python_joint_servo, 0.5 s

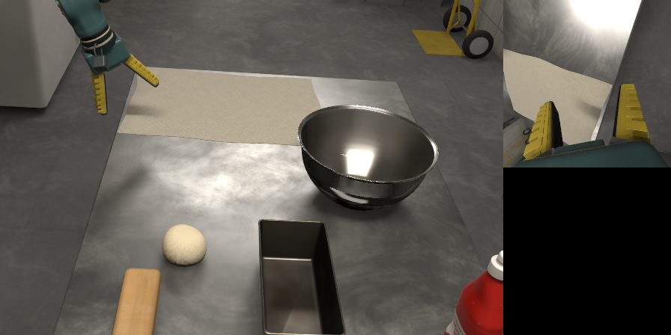R joints 73 -68 62 110 23 -101 -3, 83 -164 85, 38 7 -92, -84 -40 -37, 92. Torso joints 425. Camera 248 -1251 700, 8 81 -58, 100 -4 8
arm.servo_j([1.282, -1.185, 1.083, 1.924, 0.401, -1.762, -0.046])
arm.gripper.move(0.092)
torso.move(0.425)

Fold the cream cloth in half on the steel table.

arm.servo_j([1.739, -1.178, 0.738, 2.179, 0.504, -1.806, -0.124])
